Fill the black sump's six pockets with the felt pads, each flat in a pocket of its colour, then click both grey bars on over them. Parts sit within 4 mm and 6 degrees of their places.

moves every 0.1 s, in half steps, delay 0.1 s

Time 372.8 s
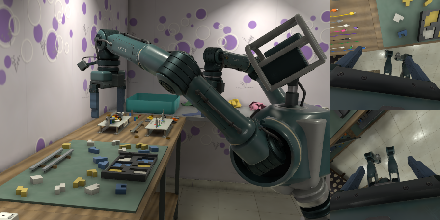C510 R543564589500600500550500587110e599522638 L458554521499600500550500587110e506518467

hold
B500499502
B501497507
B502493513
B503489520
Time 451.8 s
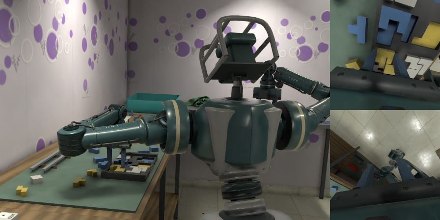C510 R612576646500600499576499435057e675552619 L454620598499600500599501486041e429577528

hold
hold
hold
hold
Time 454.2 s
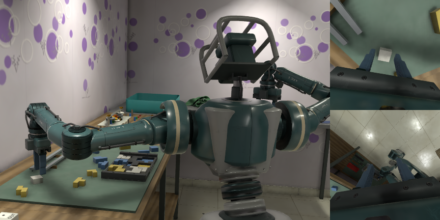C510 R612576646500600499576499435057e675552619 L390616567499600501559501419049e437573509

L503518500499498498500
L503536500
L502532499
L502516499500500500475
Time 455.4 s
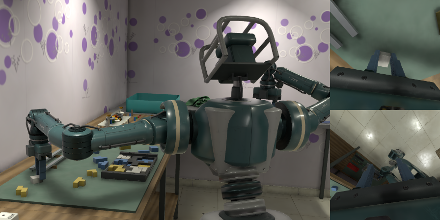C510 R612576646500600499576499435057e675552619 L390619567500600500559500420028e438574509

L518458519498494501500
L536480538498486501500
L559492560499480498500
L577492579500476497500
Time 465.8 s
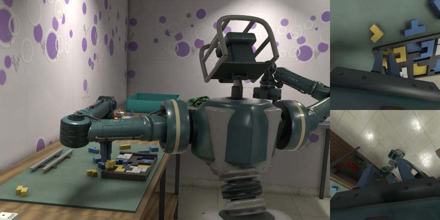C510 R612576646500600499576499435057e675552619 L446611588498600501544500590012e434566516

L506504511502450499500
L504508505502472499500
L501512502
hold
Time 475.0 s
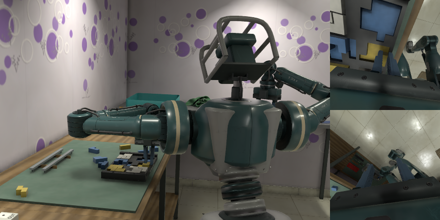C510 R612576646500600499576499435057e675552619 L486621612499600501599501486013e427572565

hold
L500500500500498500508
hold
hold
hold
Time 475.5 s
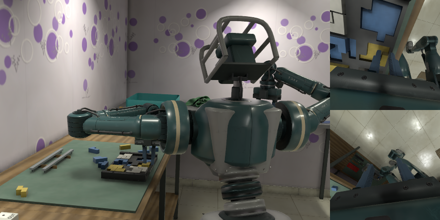C510 R612576646500600499576499435057e675552619 L486621612499600501599501487021e427572565

L500498500
L500484500
L500468503501500502540
L495468522500494500540
L491478549500486500540
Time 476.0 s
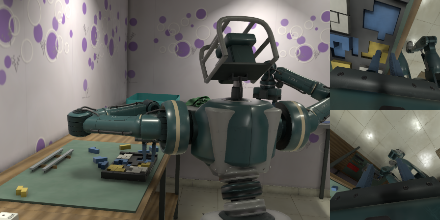C510 R612576646500600499576499435057e675552619 L485615614499600502599501488032e427570567

L486490581500478500534
L484494608500472500500
L482498620500470500500
L482500620501468502500e531498573
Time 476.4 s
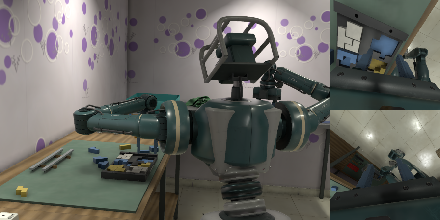C510 R612576646500600499576499435057e675552619 L482613635500600501600500508066e432571580

L482504612501468502500e533492569
Re500506503 L484506601501470502500e533498560
L487510580501474502500e528506544
L491512556503480500500e522502534
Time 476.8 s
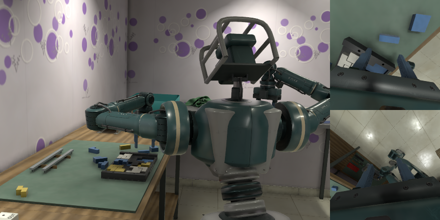C510 R612576646500600499576499435057e675552620 L479614656499600500596500530066e439571594

Re500498497 L494512531503490500500
hold
hold
hold
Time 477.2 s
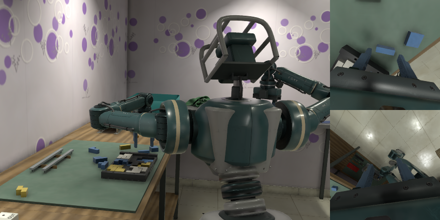C510 R612576646500600499576499435057e675552619 L478616660499600501594500534066e440571595

L500520500
L503538500500498500500
L502532499
L500516500500500500472
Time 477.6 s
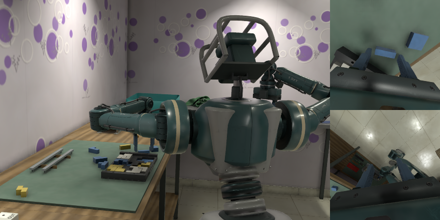C510 R612576646500600499576499435057e675552619 L478621660499600501594500535066e440573595

hold
hold
hold
L501496502
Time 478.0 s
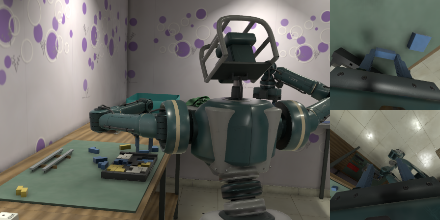C510 R612576646500600499576499435057e675552619 L478622660499600501594500534044e440573595

L500472500
L499448496500498500500
L494454477500482500500
L488476450500464500495
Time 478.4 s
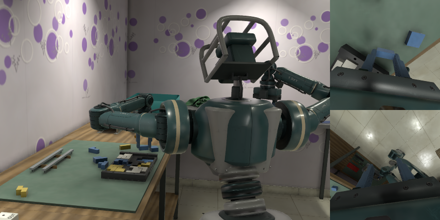C510 R612576646500600499576499435057e675552619 L478614658499600501592500539043e439571594

L479488417500448500500
L473492393497438500500
L471494385499432498500
L471496385499430498500
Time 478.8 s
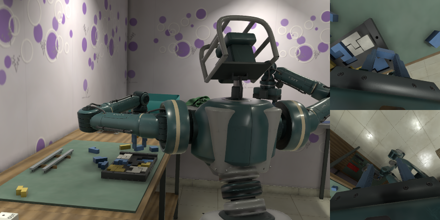C510 R612576646500600499576499435057e675552619 L472612637499600502566499575043e430570576

L473496390497430500500
L478500402497434500500
L482504424500444500500
L487506446500458500500
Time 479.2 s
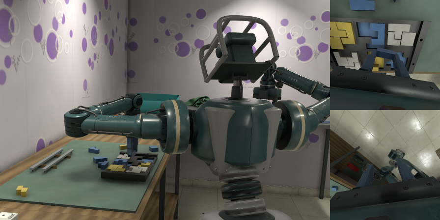C510 R612576646500600499576499435057e675552619 L467612616499600502524499597043e426569554

L493510472497476500500
L498514491
L500510500500500500500
hold
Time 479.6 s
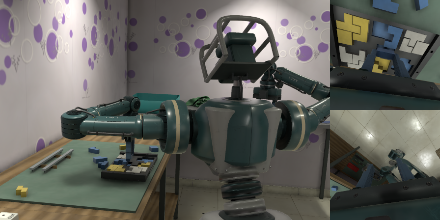C510 R612576646500600499576499435057e675552619 L466614613499600501513500599043e425569550

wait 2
L498502501
hold
L498504501
L498506501501502502500
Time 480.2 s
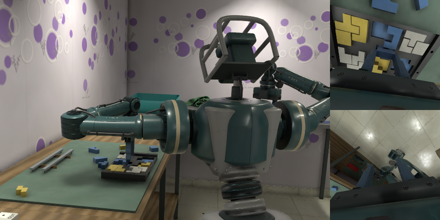C510 R612576646500600499576499435057e675552619 L466615613499600501514499599043e426569550

L500506500
L502506499500500500500
L500506500
L500506500
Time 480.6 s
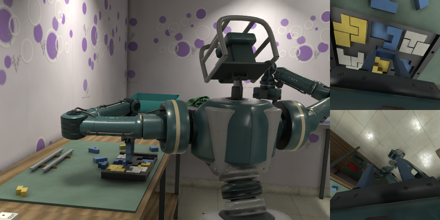C510 R612576646500600499576499435057e675552619 L466616613498600501514499599043e426569550

L500506500
L500508500
L500508500
L500506500
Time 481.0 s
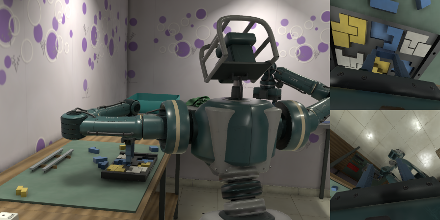C510 R612576646500600499576499435057e675552619 L466617613498600501514499599043e426570550

L500504500
L500506500
L500506500
L500506500
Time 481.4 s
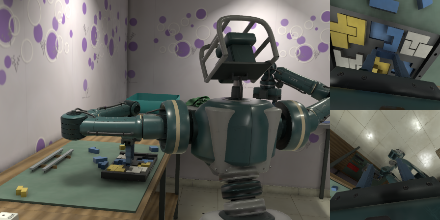C510 R612576646500600499576499435057e675552619 L466619613498600501514499599043e425570550

L500506500
L500506500
L500506500
hold
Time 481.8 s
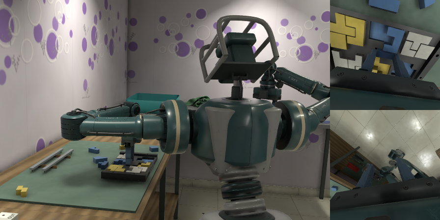C510 R612576646500600499576499435057e675552619 L466620613498600501514499599043e426570550

hold
hold
L500500500500500500515
hold
hold
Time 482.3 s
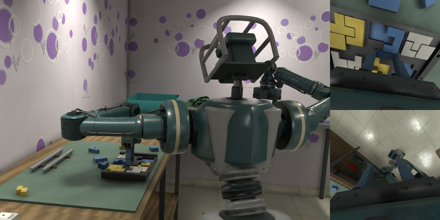C510 R612576646500600499576499435057e675552619 L466620613498600501514499599048e425570550

hold
hold
hold
L500490500
L500472500
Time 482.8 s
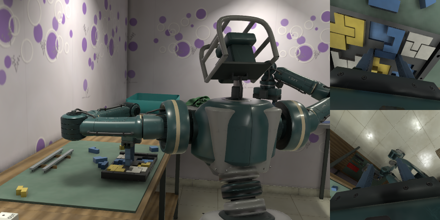C510 R612576646500600499576499435057e675552619 L466620613498600501514499599058e425570550

L490466500500500500509
L475474497
L451484496500498500500
L427492492500496500500
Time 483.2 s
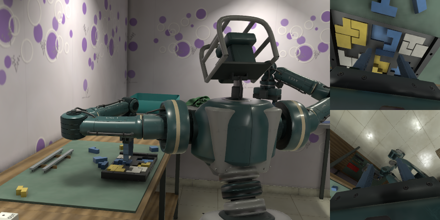C510 R612576646500600499576499435057e675552619 L462614613499600501514499599067e426569546

L416500491
L420504493500498500500
L435508493500498500500
L452512495500498500500
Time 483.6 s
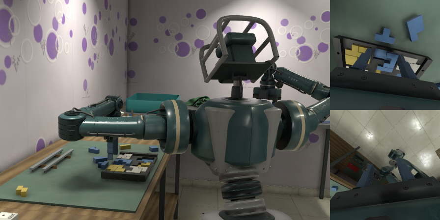C510 R612576646500600499576499435057e675552619 L445614611499600501512499599067e426568538

L472512497500498500500
L489506499
hold
hold
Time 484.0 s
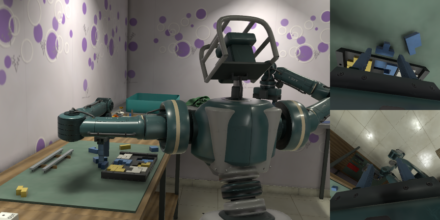C510 R612576646500600499576499435057e675552619 L440616610499600501511499599067e427567536

L501520502
L501536502501502502500
L501530502
L500514500500502500471
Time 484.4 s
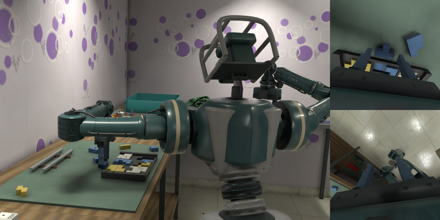C510 R612576646500600499576499435057e675552619 L440621610499600501512499599067e427568536

L500506500
hold
hold
hold
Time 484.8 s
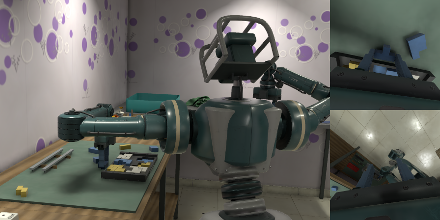C510 R612576646500600499576499435057e675552619 L440622611499600501512499599049e427568536

hold
L500496500
L500472500
L503450500500502500500
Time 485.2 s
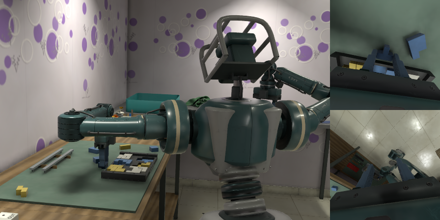C510 R612576646500600499576499435057e675552619 L440621610499600501512499599040e427567536

L510458502500520500500
L518480506499542498500
L529492510497562497500
L538494515497576497500
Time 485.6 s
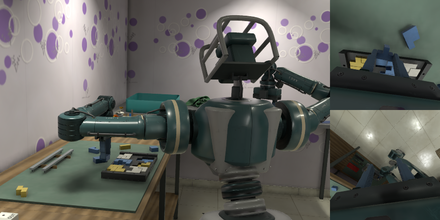C510 R612576646500600499576499435057e675552619 L443613611499600501533500594040e426568539

L543494514497582497500
L543494514497582497500
L543496514497582497500
Re500502500 L543496514497582497500e499498540
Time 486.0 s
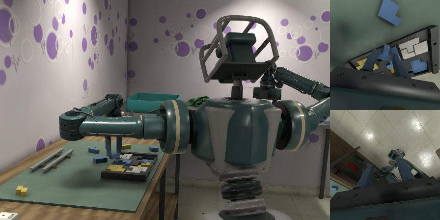C510 R612576646500600499576499435057e675552619 L452612615501600498581501558040e426569547

L543498514496582498500
L543496514497582500500
L541498513496582498500
L541496513496582501500
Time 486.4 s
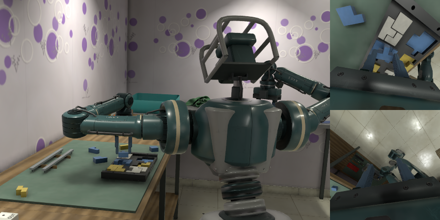C510 R612576646500600499576499435057e675552619 L461611618499600495600501500040e426569557

L541498513496580501500
L541498516496580501500
L540498514497582503500e508494548
L540498514498582501500
